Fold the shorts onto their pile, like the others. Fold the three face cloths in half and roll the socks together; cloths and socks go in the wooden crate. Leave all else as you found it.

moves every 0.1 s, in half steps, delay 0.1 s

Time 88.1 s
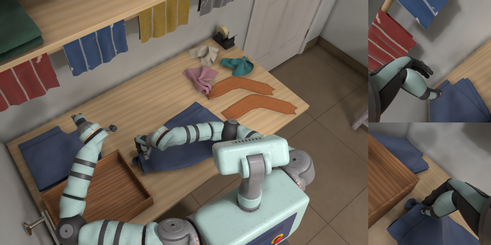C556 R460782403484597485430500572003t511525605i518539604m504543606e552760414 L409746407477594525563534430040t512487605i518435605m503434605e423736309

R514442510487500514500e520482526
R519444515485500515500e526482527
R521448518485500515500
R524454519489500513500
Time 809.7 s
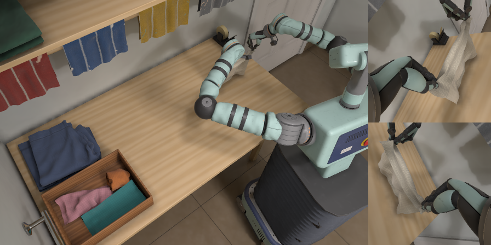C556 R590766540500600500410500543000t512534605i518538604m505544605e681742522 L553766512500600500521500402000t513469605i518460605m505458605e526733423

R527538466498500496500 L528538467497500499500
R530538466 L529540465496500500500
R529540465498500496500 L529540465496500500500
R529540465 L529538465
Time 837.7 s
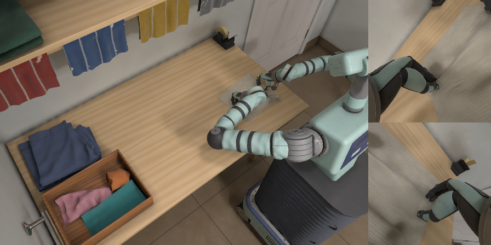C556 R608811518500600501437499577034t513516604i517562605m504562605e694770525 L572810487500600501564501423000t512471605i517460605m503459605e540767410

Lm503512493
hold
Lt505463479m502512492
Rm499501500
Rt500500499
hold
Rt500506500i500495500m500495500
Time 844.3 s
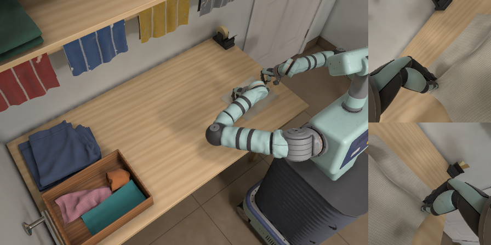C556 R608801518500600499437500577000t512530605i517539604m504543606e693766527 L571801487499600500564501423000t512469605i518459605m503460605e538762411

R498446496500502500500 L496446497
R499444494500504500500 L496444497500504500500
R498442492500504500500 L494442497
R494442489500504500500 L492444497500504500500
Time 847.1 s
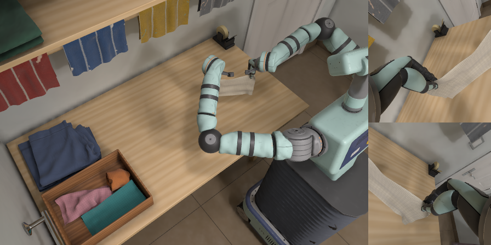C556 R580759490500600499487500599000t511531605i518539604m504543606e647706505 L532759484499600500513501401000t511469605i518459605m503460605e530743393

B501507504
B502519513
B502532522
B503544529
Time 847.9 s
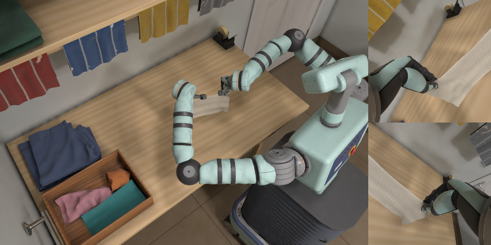C556 R544759460500600500474500597000t511531605i518539604m504543606e613705487 L497759448500600500526500404000t512469605i518459605m503460605e511743361

L510494502 B503548532
R509496504 B502538526
B502526517
B501513508
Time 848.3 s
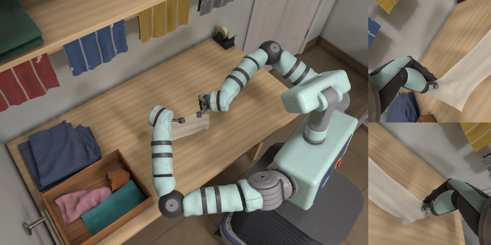C556 R523759437500600500466500594000t511531605i518539604m504543606e588705470 L478759420500600501535500406000t512469605i518459605m503460605e498743334

B502508507
B506515515
B511528527
B515541538
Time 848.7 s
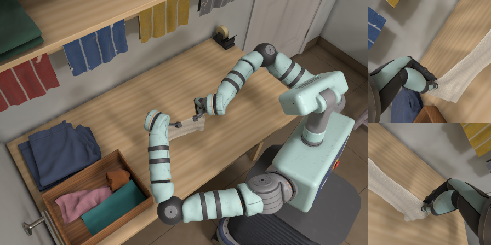C556 R518758432499600499462501592000t511531605i518539604m504543606e579705464 L474758414499600499538500408000t512469605i518459605m503460606e495743326

B518550546
B519554550
B519554550
B518550547
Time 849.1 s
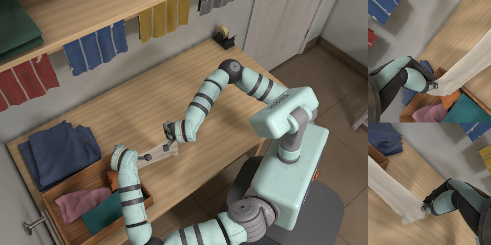C556 R488760401500600500449500586000t511531605i518539604m504543606e548705445 L446760376500600500552500414000t512469605i518459605m503460606e484743296

B515543540
B512533531
B508521520
hold
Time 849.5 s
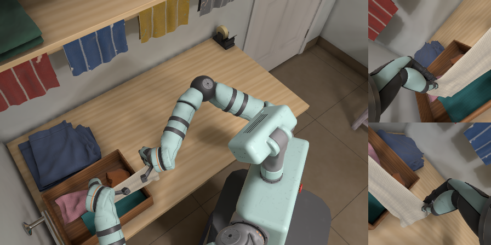C556 R470759375500600500440500580000t510531605i517539604m504543606e523705424 L432759345500600501561500421000t512469605i518459605m503460605e477743269

hold
hold
hold
L496502493500500500500
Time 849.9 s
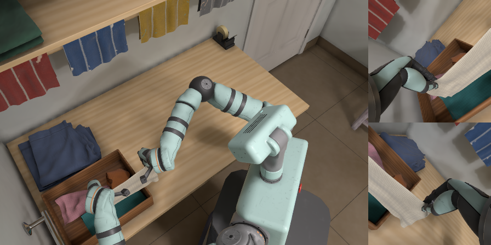C556 R471759376500600499439500579000t510531605i517539604m504543606e520705422 L433759346499600500561500421000t512469605i518459605m503460605e476743266

hold
hold
hold
hold
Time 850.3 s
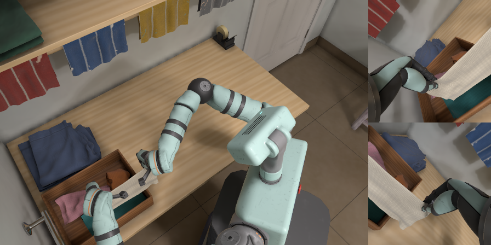C556 R470759374500600500439500579000t510531605i517539604m504543606e520705421 L432760344500600500561500421000t512469605i518459605m503460605e477743265

hold
hold
hold
hold
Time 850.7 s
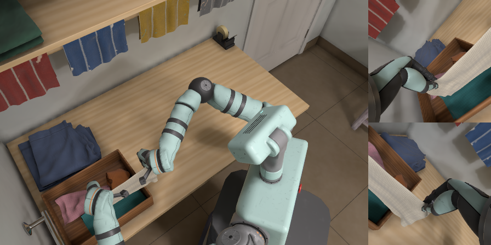C556 R470759374500600500439500579000t510531605i517539604m504543606e520705421 L432759345500600500561500421000t512469605i518459605m503460605e476743265

hold
hold
hold
hold
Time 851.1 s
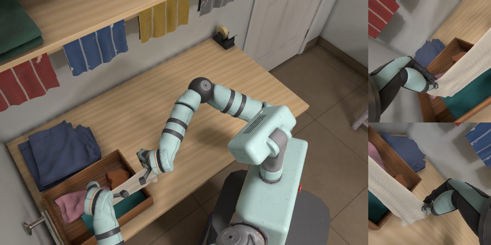C556 R470759375500600500439500579000t510531605i517539604m504543606e520705421 L432759345500600500561500421000t512469605i518459605m503460605e476743265

hold
hold
hold
hold
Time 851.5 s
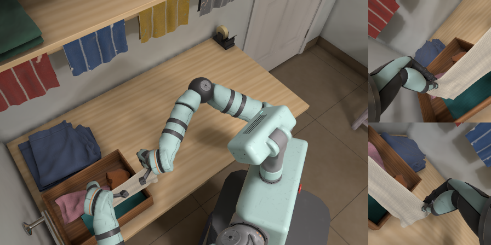C556 R470759374500600500439500579000t510531605i517539604m504543606e520705421 L432759345500600500561500421000t512469605i518459605m503460605e476743265

hold
hold
hold
hold
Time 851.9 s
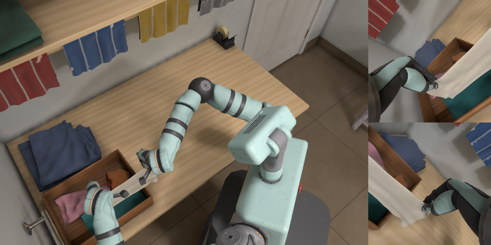C556 R470759374500600500439500579000t510531605i517539604m504543606e520705421 L432759345500600500561500421000t512469605i518459605m503460605e476743265

hold
hold
hold
hold
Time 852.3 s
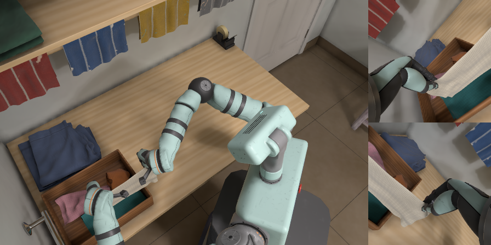C556 R470759374500600500439500579000t510531605i517539604m504543606e520705421 L432759345500600500561500421000t512469605i518459605m503460605e476743265

hold
hold
hold
hold
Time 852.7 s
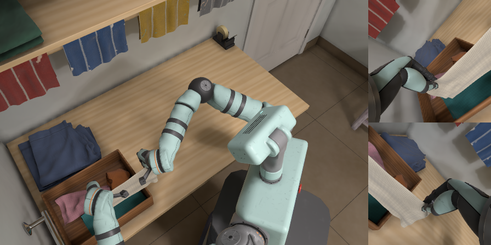C556 R470759374500600500439500579000t510531605i517539604m504543606e520705421 L432759345500600500561500421000t512469605i518459605m503460605e476743265

hold
hold
R495496491 L495496491
R488498481497500499500 L488496481497500499500
R485498476496500497500 L484498474496500497500
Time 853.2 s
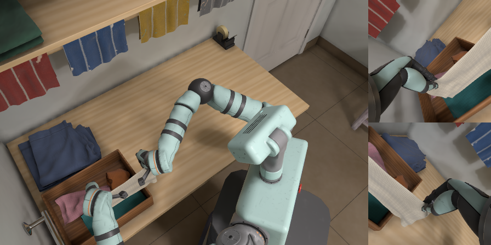C556 R469759373500600499439501579000t510531605i517539604m504543606e520705420 L431759343500600499561500421000t512469605i518459605m503460605e477743265

R484500477496500497500 L483498475496500497500
R485500476496500497500 L483498475496500497500
R485500476496500497500 L484498474496500497500
R485500476495500498500 L487500475496500497500
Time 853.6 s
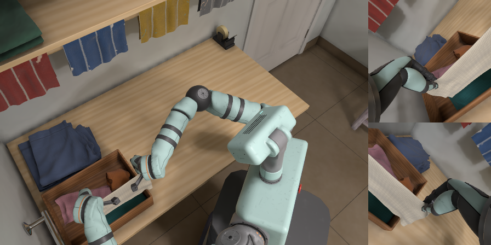C556 R465760367503600497439504579000t510531605i517539604m504543606e518708414 L426760337502600497561496421000t512469605i518459605m503460606e477742264

R487502475495500498500 L487502475495498498500
R491506478496500497500 L491504478494498497500
R493508481495500498500 L494506480495500496500
R496516484494500497500 L495516482494500497500
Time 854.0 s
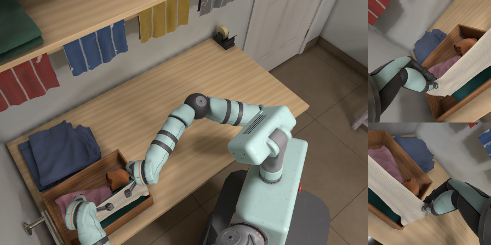C556 R461761362506600493440509579000t510531605i518539604m504544606e517711408 L423761332505600493561491421000t512469605i518459605m503460606e478742263

R499528485493500495500 L497528486491500496500
R500538487491500496500e490542494 L498536488492500493500
R502542490491500496500e490546498 L501542488492500493500
R505544493493500495500 L505544493493500495500
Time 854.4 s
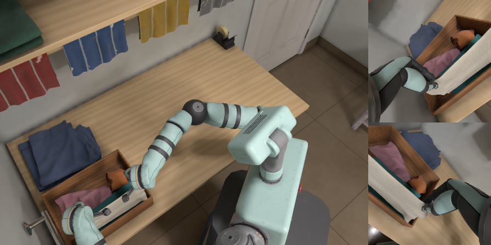C556 R460769358509599488440516579000t510531605i518539604m504544606e515717406 L422769328510599488560484422000t512469605i518459605m503460606e478743263

R508542494493500495500 L508540494493500495500
R509540495493500495500 L509538495493500495500
R506538499491500496500 L506538499493500495500
R502536504491500496500 L502536504493500495500m502513492
